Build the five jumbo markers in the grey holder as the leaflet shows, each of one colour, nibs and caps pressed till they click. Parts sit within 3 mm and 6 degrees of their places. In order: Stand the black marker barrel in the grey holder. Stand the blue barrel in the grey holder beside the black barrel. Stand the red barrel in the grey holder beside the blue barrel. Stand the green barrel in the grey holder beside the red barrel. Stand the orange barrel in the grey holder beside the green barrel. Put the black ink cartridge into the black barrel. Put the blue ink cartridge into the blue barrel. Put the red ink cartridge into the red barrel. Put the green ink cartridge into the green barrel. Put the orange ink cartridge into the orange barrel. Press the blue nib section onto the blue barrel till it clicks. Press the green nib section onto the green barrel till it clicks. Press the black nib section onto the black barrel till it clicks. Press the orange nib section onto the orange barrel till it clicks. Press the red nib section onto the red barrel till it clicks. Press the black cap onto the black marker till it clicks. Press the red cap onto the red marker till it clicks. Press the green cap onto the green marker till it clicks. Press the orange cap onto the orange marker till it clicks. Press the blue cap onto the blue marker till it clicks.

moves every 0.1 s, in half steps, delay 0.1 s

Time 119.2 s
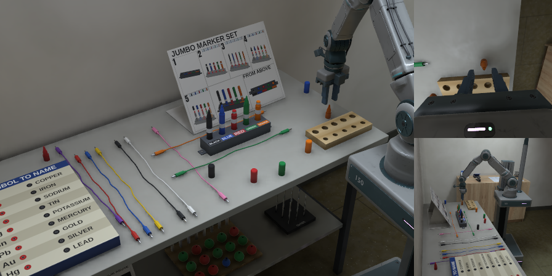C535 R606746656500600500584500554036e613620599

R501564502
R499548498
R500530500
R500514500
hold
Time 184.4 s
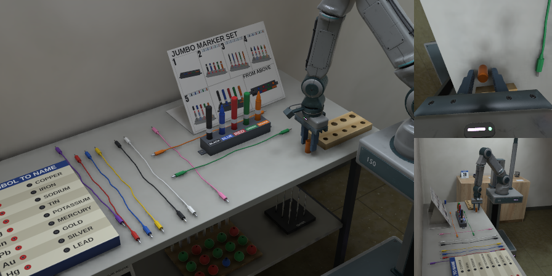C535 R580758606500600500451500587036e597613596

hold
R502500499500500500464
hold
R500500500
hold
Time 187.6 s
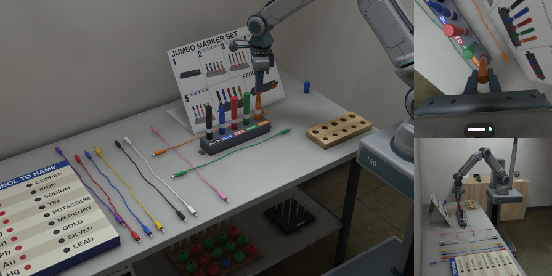C535 R541723641500600500496500600020e600613598

R502530499e490514507
R500526500e492512506
R500524500e492512506
R500520500e492510506
R502526499e493512508
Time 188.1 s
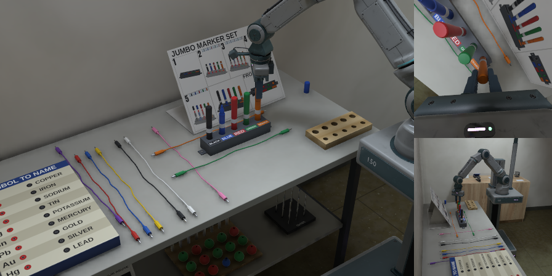C535 R541729641499600500496500600020e598616600

Re493510508
R502522499499500498500
R501510497
R501496497
R499488498
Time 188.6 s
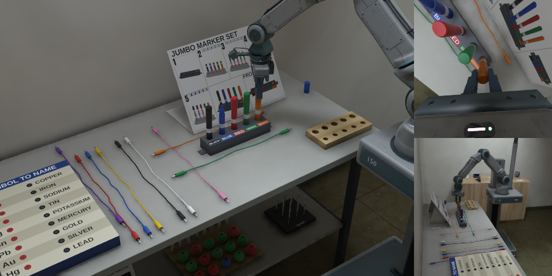C535 R541729641500600500496500600020e597616600

R500484500
R500488500
hold
hold
hold
R500510500
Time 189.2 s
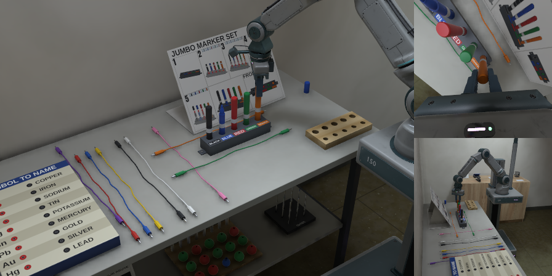C535 R541727641500600500496500600020e598615599

R500518500500500500517
R500516500
hold
hold
R500494500
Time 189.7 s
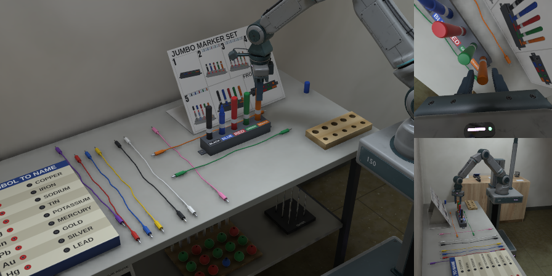C535 R541729641500600500496500600037e597616600

R500466500
R503432501
R510408511
R522410527
R542452553
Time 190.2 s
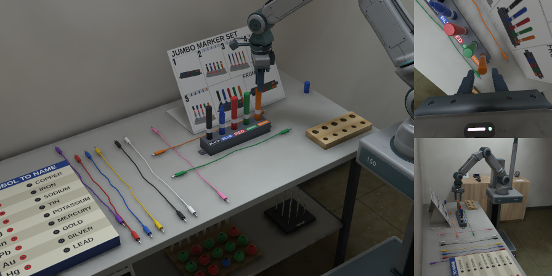C535 R542718641500600500496500600037e601611597

R560500572
R566538582
R564550581
R565554578
R565552578
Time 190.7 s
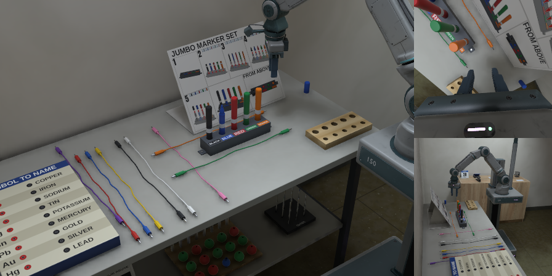C535 R556717658500600500496500600037e608612604

R566552580
R563554579
R563554579e527544558
R563552579
R566552580
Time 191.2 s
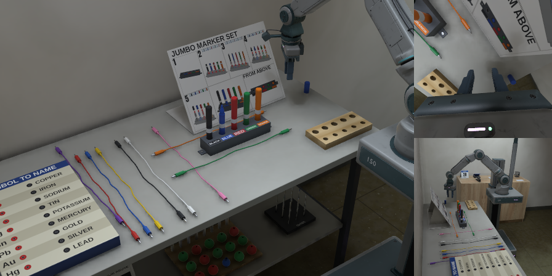C535 R572731678500600500496500600037e612621618

R565552578
R562552577
R559548574
R547538558
R533526538
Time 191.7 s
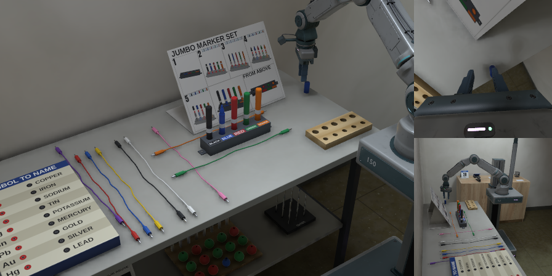C535 R589744697500600499496501600037e619635631

R516512519
hold
hold
hold
hold
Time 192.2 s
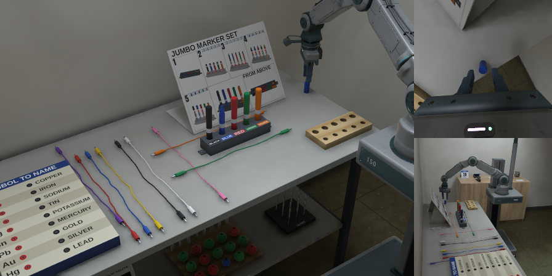C535 R593747702500600500496500600037e621640635

R503530501
R504556500
R504562500
R502540499
R501520497
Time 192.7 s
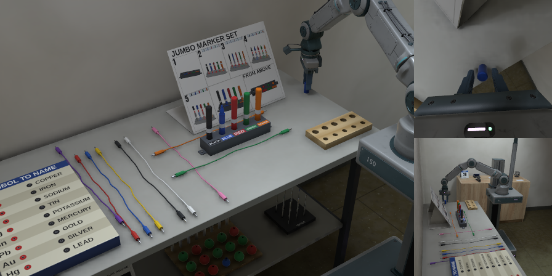C535 R594757703501600500496500600037e621645637

R500508500
hold
R500500500501500502463
hold
hold
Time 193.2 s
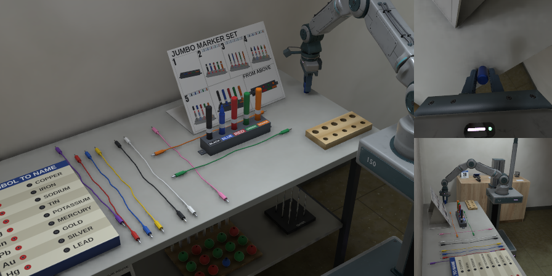C535 R594759703500600500496500600021e621646638

hold
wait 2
R499468498
R496436495
R484408483
R467408467
